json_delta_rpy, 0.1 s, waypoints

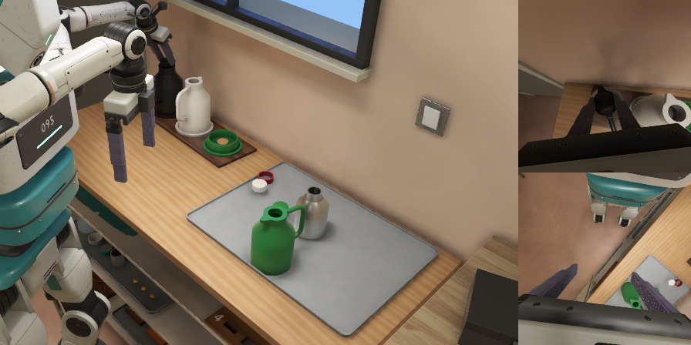R 371 -33 434, 0 0 -100, 0 100 0, 128. L 60 874 224, 14 46 -88, 95 -30 0, 44. Base. Camera 837 -930 1107, -18 80 -58, 97 25 5

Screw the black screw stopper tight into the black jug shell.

{"right": {"position": {"x": 0.1, "y": 0.0, "z": 0.3}}, "left": {"position": {"x": -0.7, "y": 1.5, "z": 0.0}, "rotation": {"roll": -0.5, "pitch": 0.1, "yaw": -37.6}, "grip": 0.27}}
